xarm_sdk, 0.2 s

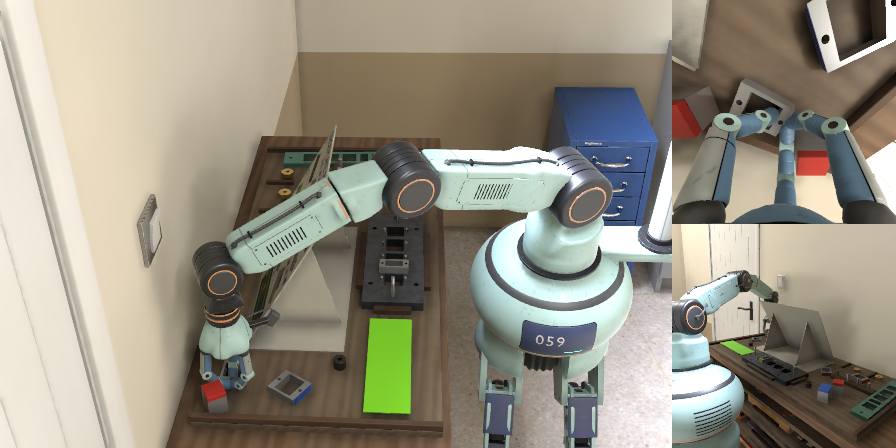R 292 -618 33, 0 0 -100, 100 -1 0, 6, tips 0 -15 145, 5 7 142, -5 7 142. Base. Camera 1439 -302 1165, -82 -8 -56, -8 100 -3
arm.set_servo_cartesian([291.7, -618.4, 33.4, 179.8, 0.3, 89.3])
arm.set_gripper_position(33)
arm.move_thumb(0.0, -14.8, 144.8)
arm.move_index(5.3, 7.1, 141.7)
arm.move_middle(-5.2, 7.0, 141.9)
base.move(0.0, 0.0, 0.0)

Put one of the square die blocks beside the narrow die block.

arm.set_servo_cartesian([291.7, -618.4, 35.4, 179.9, 0.3, 89.3])
arm.set_gripper_position(126)
arm.move_thumb(0.0, 12.1, 126.9)
arm.move_index(-18.3, -11.1, 119.6)
arm.move_middle(19.3, -11.2, 118.8)
base.move(-0.1, 0.2, 0.0)
